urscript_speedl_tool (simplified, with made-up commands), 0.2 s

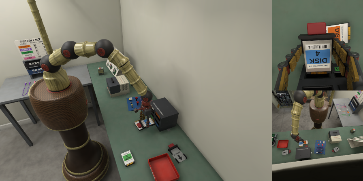R 55 933 808, -3 100 1, -39 -3 92, 75. Base. Camera 1036, -1 60 80, 100 2 0

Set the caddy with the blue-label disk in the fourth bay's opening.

speedl(in_tool([-0.020, -0.025, 0.000, 0.01, -0.01, 0.06]), a=5)
rq_move(131)
set_base([0.000, 0.000, 0.00])
